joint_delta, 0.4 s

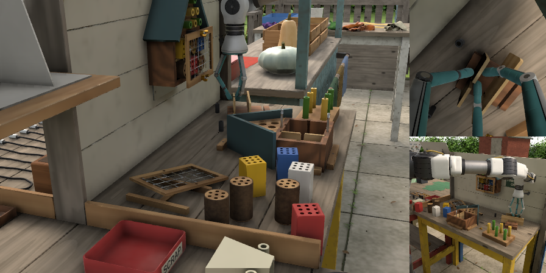R joints 95 73 -116 54 -76 73 -14, 497 -665 915, 0 0 -100, -99 13 0, 17, tips 0 -15 199, 13 8 199, -14 7 200. Torso joints 421. Base. Camera 738 821 1310, -9 -94 -34, -99 10 -2

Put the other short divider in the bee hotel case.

R500500500500500500500486t500505500i494496500m508496500 B500500500
